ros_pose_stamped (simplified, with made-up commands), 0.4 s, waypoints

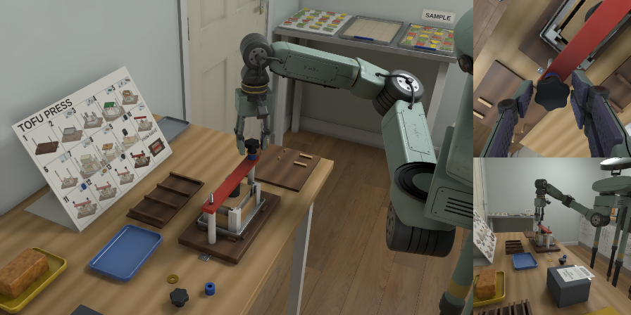R 657 -160 177, 0 0 -100, 78 63 0, 47. Base. Camera 235 795 802, 37 -76 -54, -89 -45 1
pose: {position: {x: 0.6570, y: -0.1601, z: 0.1772}, orientation: {x: -0.430, y: -0.903, z: -0.001, w: 0.000}}
gripper: {position: 0.0470}
base: {forward: 0.0000, left: 0.0000, turn_left: 0.000}

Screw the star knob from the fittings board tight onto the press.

pose: {position: {x: 0.6567, y: -0.1599, z: 0.1772}, orientation: {x: -0.057, y: -0.998, z: -0.001, w: 0.000}}
base: {forward: 0.0003, left: 0.0002, turn_left: 0.000}
